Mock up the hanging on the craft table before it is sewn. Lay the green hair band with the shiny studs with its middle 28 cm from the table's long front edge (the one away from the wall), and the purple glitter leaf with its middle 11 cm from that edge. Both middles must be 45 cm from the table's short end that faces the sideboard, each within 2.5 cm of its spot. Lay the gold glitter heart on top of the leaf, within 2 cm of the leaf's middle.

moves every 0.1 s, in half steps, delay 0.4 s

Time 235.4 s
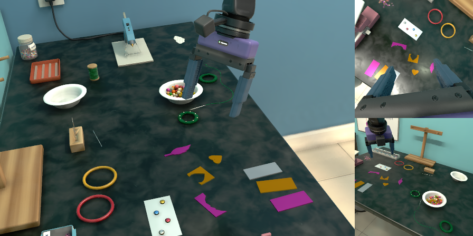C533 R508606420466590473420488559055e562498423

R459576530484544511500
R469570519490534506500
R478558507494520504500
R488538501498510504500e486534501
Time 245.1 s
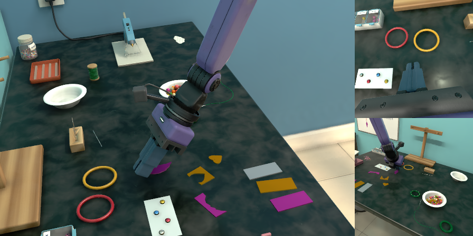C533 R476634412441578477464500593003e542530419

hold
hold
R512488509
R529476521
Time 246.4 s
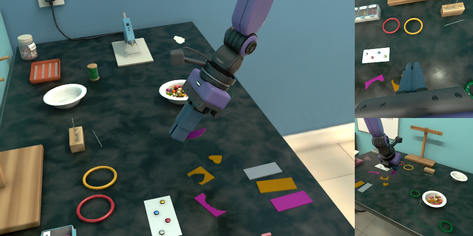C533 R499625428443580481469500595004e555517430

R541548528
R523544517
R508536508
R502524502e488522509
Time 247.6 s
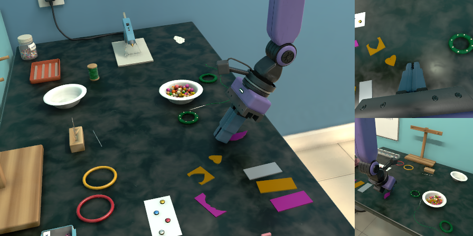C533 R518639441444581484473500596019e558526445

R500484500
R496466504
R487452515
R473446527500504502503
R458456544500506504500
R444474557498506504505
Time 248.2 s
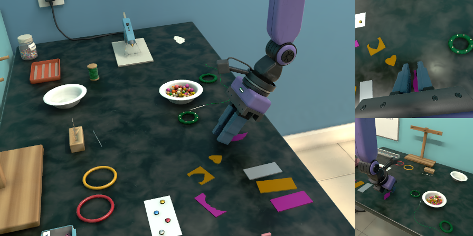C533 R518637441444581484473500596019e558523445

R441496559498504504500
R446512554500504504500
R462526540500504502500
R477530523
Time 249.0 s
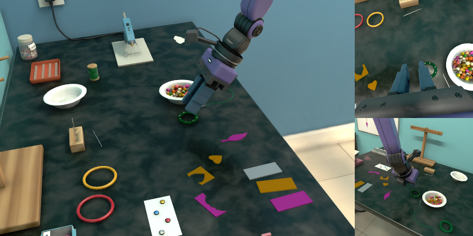C533 R500630459440579486479501598024e556525449

R500502500
R500512500
R500520502
R500524502
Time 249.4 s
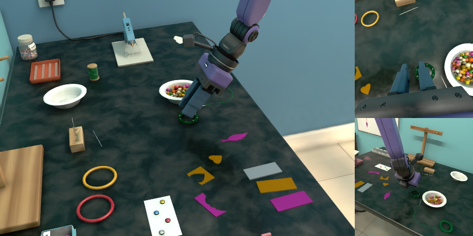C533 R499632460440579487479500598024e556526449

R498526500
R500522498
R500514500
hold
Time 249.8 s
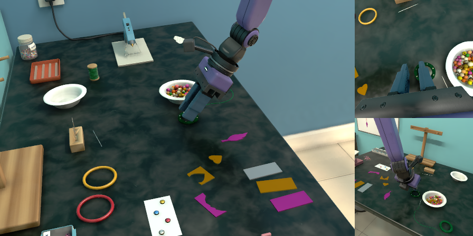C533 R499636460440579487479500598024e555529450

R500502500
R500500500500500500482
hold
hold
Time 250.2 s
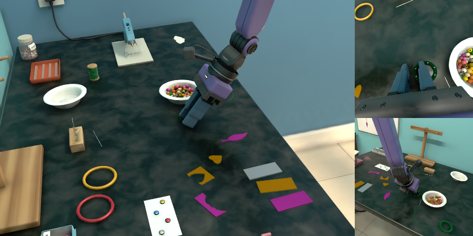C533 R499639460440579487479500598024e555533450

hold
R500498500
R500490500
R500480500
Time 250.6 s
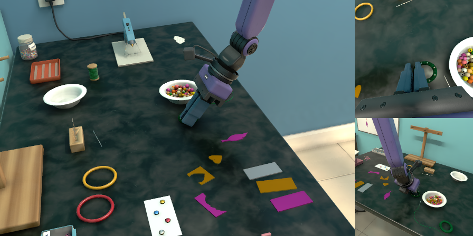C533 R499639460440579487479500598003e555533450

R500464500
R500452500
R500468500
hold
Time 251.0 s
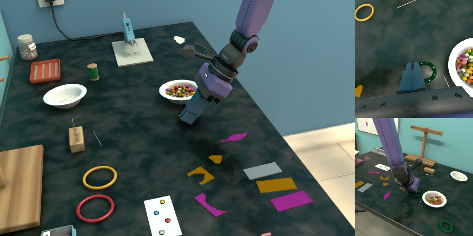C533 R499637460440579487479500598003e555530450

R500500500
hold
hold
hold
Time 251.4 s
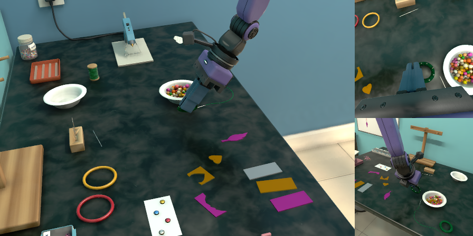C533 R499630460440579487479500598003e556525449

hold
R493490486
R485480471
R476480455
R469484441500498500500
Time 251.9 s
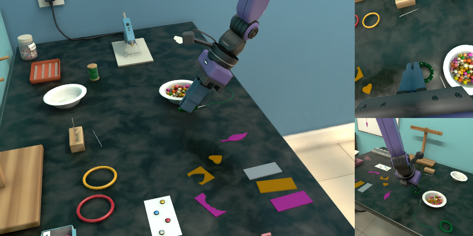C533 R499630460440579487479500598003e556525449

R465490430
R463500424500498502500
R460512422500496502500
R463524428e468524455
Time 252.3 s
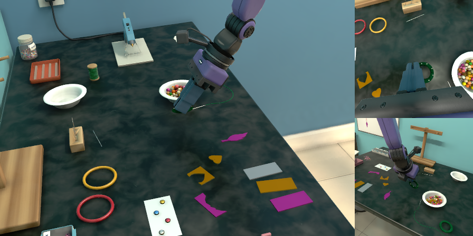C533 R494626451440579486478500598003e552520442

R472538445
R482544465
R491540482
R498532492
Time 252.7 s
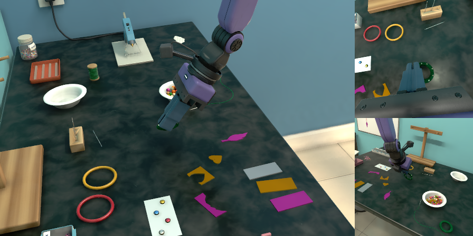C533 R486629434440578485476500597003e545522432

R500522498
R500512500500498500519
hold
R500502500
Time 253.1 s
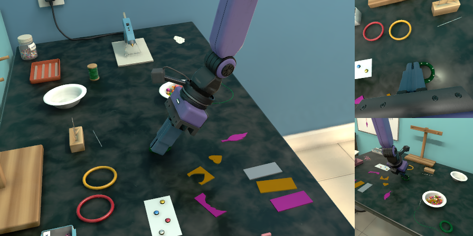C533 R484638429440578485477500597003e541530429

hold
hold
hold
R502480500498500500500
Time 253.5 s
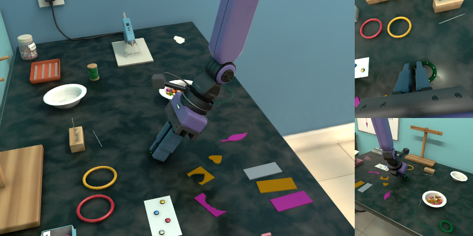C533 R484639429440578485476500597022e540531429

R506460500494500500504
R516452501486500495500
R528456499479498487509
R536466498481496481500
R540478496485496477505
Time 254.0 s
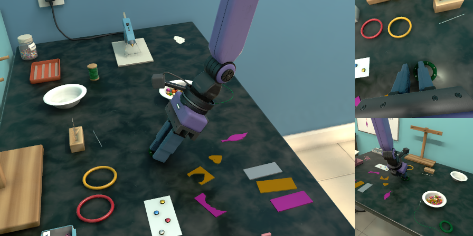C533 R484638429440578484476501597022e541530429

R542488496491496472500
R542494494497496470504
R542498494505496470500
R542502496511496469505
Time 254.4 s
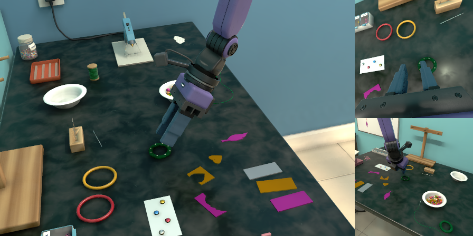C533 R490627429449581473475516595036e544518432

R542506496515496469500
R544510494521496469500
R544516494525496473500
R542520496527498477500
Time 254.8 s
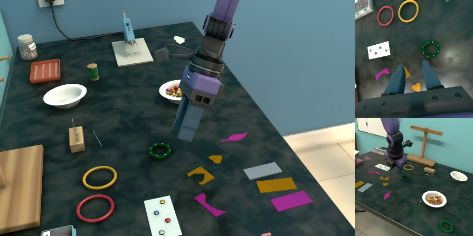C533 R500626428469591472477522595045e543513430

R536526496525498481500
R528532497521498485503
R516526497514498491500
hold
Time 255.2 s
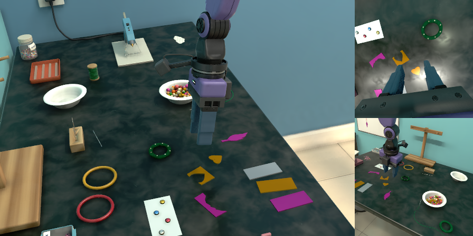C533 R509629427490599486478511597045e538510422

hold
hold
hold
hold
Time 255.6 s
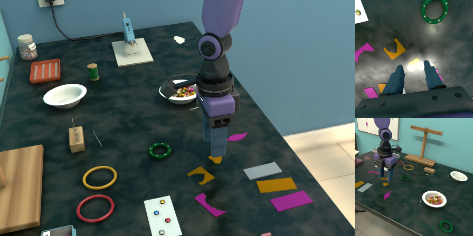C533 R514634426499600499477500597045e533513418

R502512500500500498497
R502522500500500498496
R500526498500500500500
R500526498
R500522500500500500497
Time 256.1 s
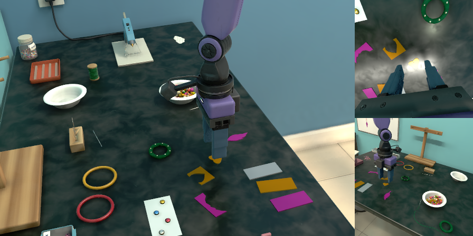C533 R514635426499600500477500597048e533514418

R500514502
R500508500500500500497
hold
hold
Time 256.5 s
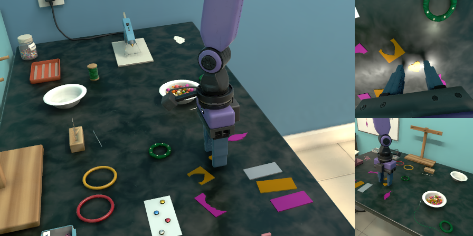C533 R514641426499600500477500597041e531519419

R500500500500500500497
hold
R500500500500500500497
hold
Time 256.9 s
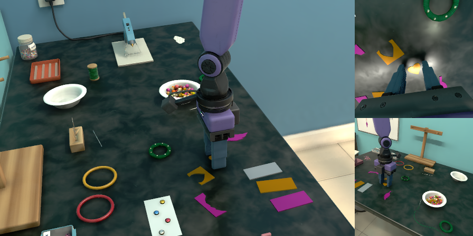C533 R514642426499600500477500597038e530519419

R500500500500500500497
hold
R500500500500500500497
hold
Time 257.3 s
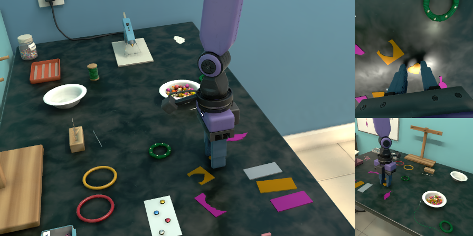C533 R514642426499600500477500597032e530519419

R500498500
R500490500
R500480500
R500468500
R500462500
R502474500
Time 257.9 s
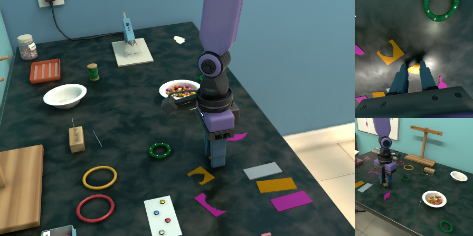C533 R514641426499600500477500597028e531519419

hold
hold
hold
R509488516500498500500
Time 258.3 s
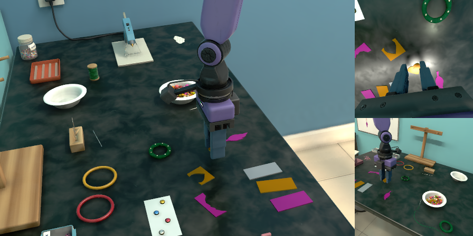C533 R514634426499600500477500597028e533513418

R520476535500494500500
R534480555500492500500
R545494566500488500500
R543518564500488500500
R532538551500490500500
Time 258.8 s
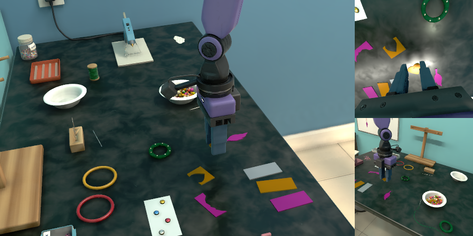C533 R516632429499600500476500597028e536510421

R519544529
R507540512
R502526504
R500514500500500500516
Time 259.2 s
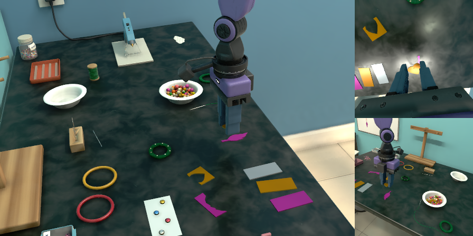C533 R524633442499600499468500595028e542513432

hold
hold
R500500500
hold
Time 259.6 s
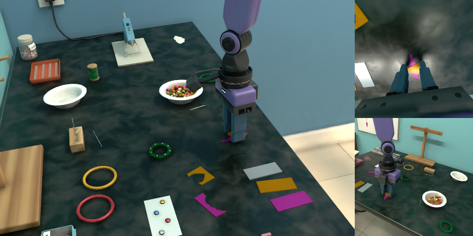C533 R526641445499600499467500594028e541519435

hold
R502482500
R504462502500500500515
R510444504
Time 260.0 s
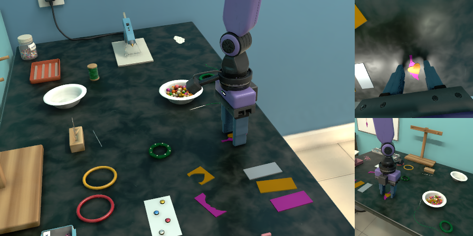C533 R526641444499600499466500594044e541519435

R518432507500500500532
R527426511
R535430510500500500534
R533446511
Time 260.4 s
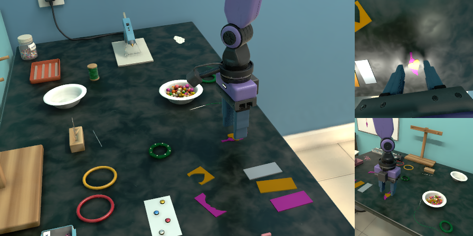C533 R527635445499600499467500594044e542515434

R524462509
R514480505
hold
hold
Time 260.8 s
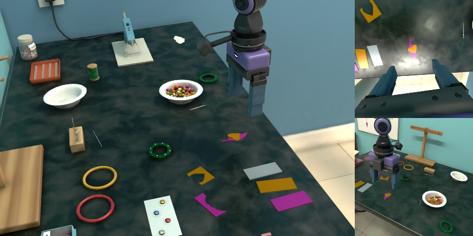C533 R534619447499600500467500594079e554499431

hold
hold
hold
hold
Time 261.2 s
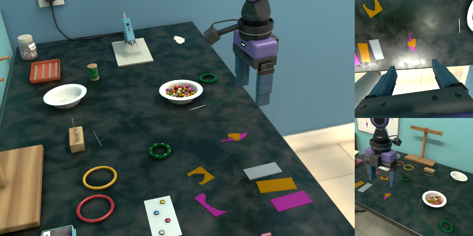C533 R536616448499600500467500594079e556497431

hold
hold
hold
hold
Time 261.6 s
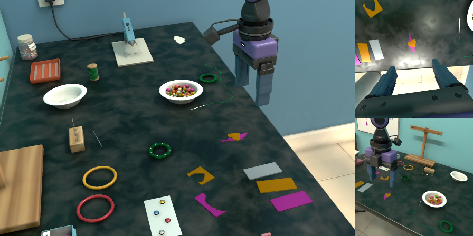C533 R536616448499600500467500594079e556497431

hold
hold
hold
hold
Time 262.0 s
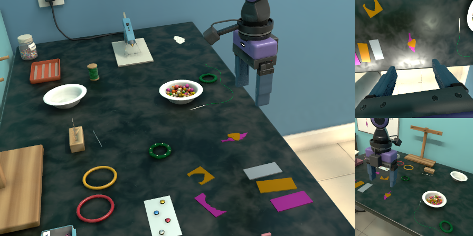C533 R536616448499600500467500594079e556497431

done
